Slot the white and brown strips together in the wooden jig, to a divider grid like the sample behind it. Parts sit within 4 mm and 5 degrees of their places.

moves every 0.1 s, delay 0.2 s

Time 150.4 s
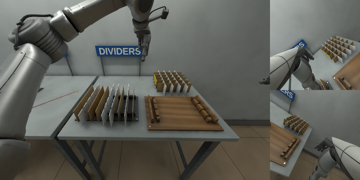C534 R628546322500600500515500599104t509490633i525612635m507613635r489613631e651525217 L515533381506600497484498401073t509510633i517389635m506453580r489457571e429509331 E509533

L523504481486500479500e496517507
L525500478482499475500e493521507
L526495476478497472500e492524507
L525487475474496470500e491527507
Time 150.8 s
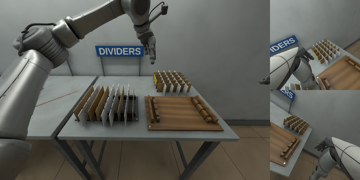C534 R628546322500600500515500599104t509490633i525612635m507613635r489613631e651525217 L526535373532592479482484403073t509510633i517389635m506453580r489457571e427514333 E509533

L522479476470495467500e490530507
L516470480465493465500e488533506
L509461487459491464500e487535505
L499453496453490464500e486538504
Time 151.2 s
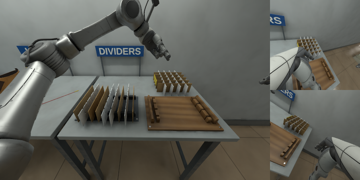C534 R628546322500600500515500599104t509490633i525612635m507613635r489613631e651525217 L539526362570554453475456414073t509510633i517389635m506453580r489457571e424524336 E509533

L488449507449490464500e485537502
L478450517446491465500e484538500
L469454524445494467500e483536498
L465461526448497470500e483532497
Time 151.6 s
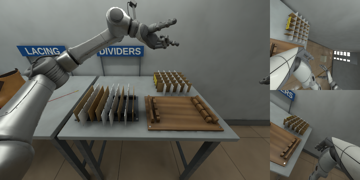C534 R628546322500600500515500599104t509490633i525612635m507613635r489613631e651525217 L538503362586476454454426452073t509510633i517389635m506453580r489457571e417538337 E509533

L464470524450500474500e484527495
L466480524451502477500e483522493
L469490526451502480500e483519492
L475500527452500483500e485514494
